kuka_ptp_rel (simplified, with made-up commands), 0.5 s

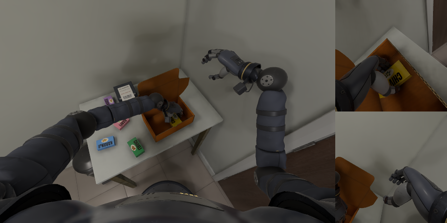R joints 18 18 0 116 54 -63 -18, 571 -150 358, 45 43 -79, 66 44 61, 50, tips 15 15 124, 21 79 125, 4 79 125, -12 80 122, -27 82 109. L joints 50 15 -82 65 66 -39 -18, 531 -22 24, -4 5 -100, -43 90 6, 55, tips 16 -10 124, 21 -81 126, 4 -79 125, -13 -77 121, -28 -76 109. Torso joints 842. Base. Head 2 57. Camera 120 2 739, 54 1 -84, 3 -100 0

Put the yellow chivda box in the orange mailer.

R: GRIP(50.1)
L: PTP_REL {A1 -0.10, A2 0.33, A3 0.00, A4 0.41, A5 -0.13, A6 0.02, A7 0.12}
L: GRIP(58.7)
L: SET_thumb({thumb_x -1.0, thumb_y 25.8, thumb_z 3.0})
L: SET_index({index_x -0.4, index_y -16.6, index_z 2.3})
L: SET_middle({middle_x -0.4, middle_y -9.4, middle_z 1.7})
L: SET_ring({ring_x -0.2, ring_y -5.8, ring_z 0.6})
L: SET_little({little_x 0.0, little_y -2.6, little_z 0.0})
